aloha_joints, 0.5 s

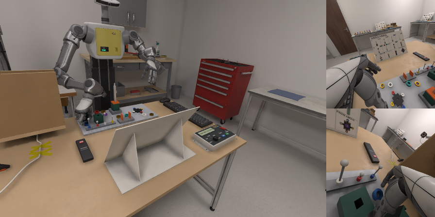R joints 25 34 -38 89 5 -87 88, 654 -353 29, 0 -1 -100, 65 -76 0, 25, tips 15 21 122, 17 77 124, 7 47 80, -11 44 71. L joints 33 35 -35 126 31 -84 71, 599 91 251, 0 -41 -91, -100 0 0, 104, tips 9 10 133, 25 -112 135, 7 -113 135, -11 -113 131. Torso joints 721. Base. Camera 1585 -525 557, -70 58 -42, 60 80 10
[0.577, 0.609, -0.619, 2.208, 0.540, -1.474, 1.236, 1.00, 0.009, 0.010, 0.133, 0.025, -0.112, 0.135, 0.007, -0.113, 0.135, -0.011, -0.113, 0.131, 0.441, 0.585, -0.659, 1.547, 0.079, -1.524, 1.534, 0.24, 0.015, 0.021, 0.122, 0.017, 0.077, 0.124, 0.007, 0.047, 0.080, -0.011, 0.044, 0.071, 0.721, 0.000, 0.000, 0.000]

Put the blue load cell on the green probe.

[0.577, 0.609, -0.619, 2.207, 0.540, -1.473, 1.236, 1.00, 0.009, 0.010, 0.133, 0.025, -0.112, 0.135, 0.007, -0.113, 0.135, -0.011, -0.113, 0.131, 0.434, 0.576, -0.666, 1.520, 0.065, -1.496, 1.543, 0.21, 0.015, 0.025, 0.122, 0.017, 0.077, 0.124, 0.007, 0.047, 0.081, -0.011, 0.044, 0.072, 0.721, 0.000, 0.000, 0.000]
